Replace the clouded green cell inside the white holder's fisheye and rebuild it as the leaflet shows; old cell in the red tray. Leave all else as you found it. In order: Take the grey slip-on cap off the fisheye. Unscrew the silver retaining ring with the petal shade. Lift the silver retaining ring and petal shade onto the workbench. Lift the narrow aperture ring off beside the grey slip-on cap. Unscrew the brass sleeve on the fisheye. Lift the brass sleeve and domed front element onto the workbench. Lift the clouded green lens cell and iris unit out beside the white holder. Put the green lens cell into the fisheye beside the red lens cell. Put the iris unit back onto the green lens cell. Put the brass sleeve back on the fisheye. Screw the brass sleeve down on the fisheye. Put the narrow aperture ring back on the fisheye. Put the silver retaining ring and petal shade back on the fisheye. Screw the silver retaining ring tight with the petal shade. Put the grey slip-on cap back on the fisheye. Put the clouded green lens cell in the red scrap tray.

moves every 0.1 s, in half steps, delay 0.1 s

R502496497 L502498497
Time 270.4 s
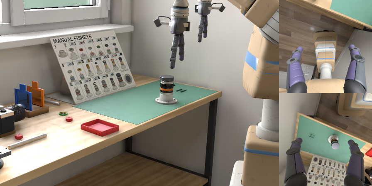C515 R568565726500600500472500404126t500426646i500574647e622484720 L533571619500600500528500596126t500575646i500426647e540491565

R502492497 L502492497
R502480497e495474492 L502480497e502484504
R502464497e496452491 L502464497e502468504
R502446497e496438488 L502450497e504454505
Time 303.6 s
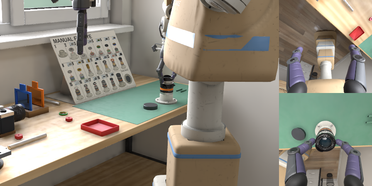C515 R531610716500600500566500575056t500463646i500536647e529489688 L463548546500600500494500600126t500575646i500426647e488468498

hold
R503496498500508500500
R503496498500546500500
R502496499500588500500
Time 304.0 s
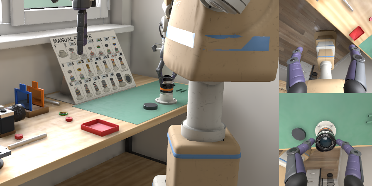C515 R531610715500600500567500574060t500461646i500538647e529489688 L463548546500600500494500600126t500575646i500426647e488468498

R502496499500610500500
R503496498500614500500
R503496498500618500500
R502496496500616500500
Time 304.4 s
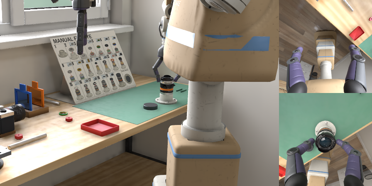C515 R531610716500600500599500512060t500461646i500538647e531488689 L463548546500600500494500600126t500575646i500426647e488468498

R500496497500614500500
R502496499500616500500
R504496499502618499500
R503496498502616499500
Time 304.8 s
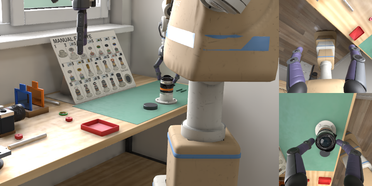C515 R531610715500600500576500435060t500461646i500538647e534488689 L463548546500600500494500600126t500575646i500426647e488468498

R502494496500618500500
R500494497501618502500
R502496499500616500500
R502496499500614500500
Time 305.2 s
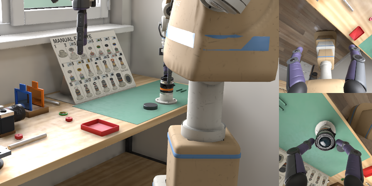C515 R531610715501600500502500400060t500461646i500538647e537488689 L463548546500600500494500600126t500575646i500426647e488468498

R503496498500616500500
R503496498500616500500
R503496498500618500500
R502496499500618500500
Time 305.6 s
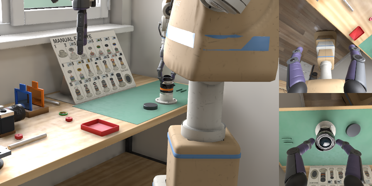C515 R532609715501600500428500430060t500461646i500538647e540488689 L463548546500600500494500600126t500575646i500426647e488468498

R502496499500616500500
R503496498500614500500
R502496499500618500500
R502496499500618500500
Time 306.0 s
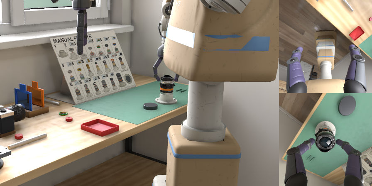C515 R532609715501600499400501506060t500461646i500538647e544489689 L463548546500600500494500600126t500575646i500426647e488468498

R503496498500616500500
R503494498500608500500t500505500i500495500
R502496496500570500500
R502496499t500505500i500495500
